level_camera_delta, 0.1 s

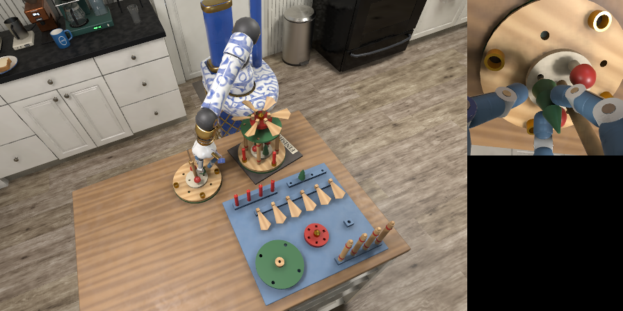R -203 941 682, -21 98 -6, -94 -22 -28, 23, tips 0 -26 147, 15 6 148, -15 6 149. Base. Camera 1033, -7 79 61, 100 8 0

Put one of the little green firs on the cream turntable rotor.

R500501501500500500485t500500500i491499497m509498497 B500500500
